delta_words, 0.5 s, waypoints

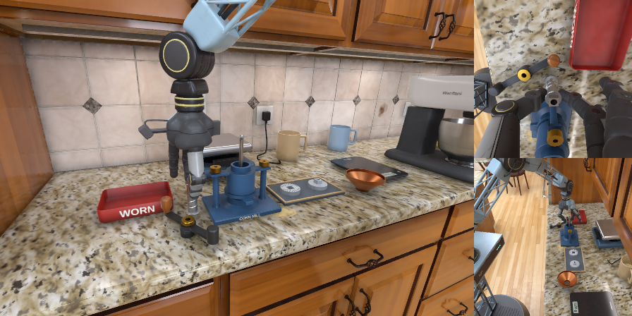R -101 235 499, -3 100 5, -37 -5 93, 16, tips 0 -22 175, 30 94 177, 0 18 177, -30 97 176. Camera 1234, 0 31 95, 100 -2 0

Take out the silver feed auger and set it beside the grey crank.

R right 0 open 20t500488500i500514493m500511500r500513493
